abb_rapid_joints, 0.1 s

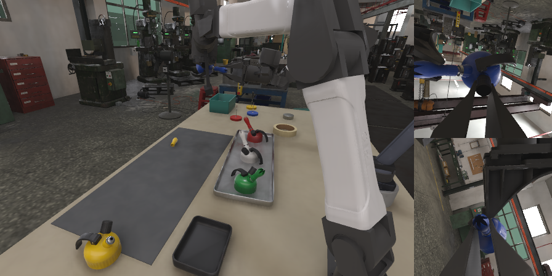R joints 13 1 136 -57 65 97, 468 -94 269, 78 61 15, -9 -14 99, 16. L joints 30 25 68 13 59 -11, 521 -63 288, 45 -86 -24, 89 46 4, 18. Camera 178 583 363, 41 -81 -43, -89 -46 1
T_ROB_R: MoveAbsJ [12.6,1.4,135.6,-56.8,64.9,97.3], vmax, fine, tool0;
T_ROB_R: g_MoveTo 16.5;
T_ROB_L: MoveAbsJ [30.4,24.7,67.9,13.4,59.1,-10.7], vmax, fine, tool0;
T_ROB_L: g_MoveTo 17.7;

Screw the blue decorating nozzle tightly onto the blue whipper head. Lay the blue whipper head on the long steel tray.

T_ROB_R: MoveAbsJ [13.0,0.0,136.8,-56.6,65.9,96.7], vmax, fine, tool0;
T_ROB_R: g_MoveTo 49.5;
T_ROB_L: g_MoveTo 7.7;
